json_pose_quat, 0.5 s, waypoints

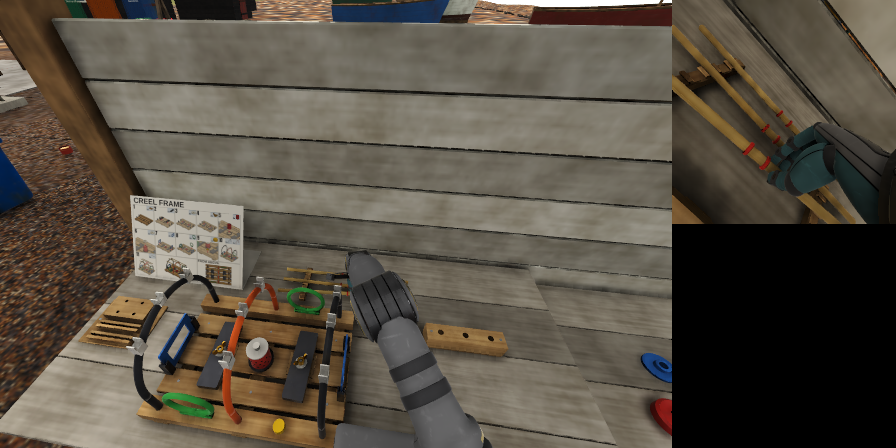R 575 188 54, -24 0 -97, 97 0 -24, 6, tips 13 28 104, 21 47 106, 6 48 105. Base. Camera 24 171 817, 75 10 -65, 13 -99 0
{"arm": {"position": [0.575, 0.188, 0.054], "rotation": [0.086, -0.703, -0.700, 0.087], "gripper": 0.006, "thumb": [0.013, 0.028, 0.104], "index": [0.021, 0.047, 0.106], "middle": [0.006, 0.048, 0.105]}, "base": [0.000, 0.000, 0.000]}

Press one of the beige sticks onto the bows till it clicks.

{"arm": {"position": [0.545, 0.230, 0.164], "rotation": [0.073, -0.710, -0.698, 0.063], "gripper": 0.000, "thumb": [0.015, 0.044, 0.099], "index": [0.018, 0.037, 0.103], "middle": [0.005, 0.041, 0.102]}}
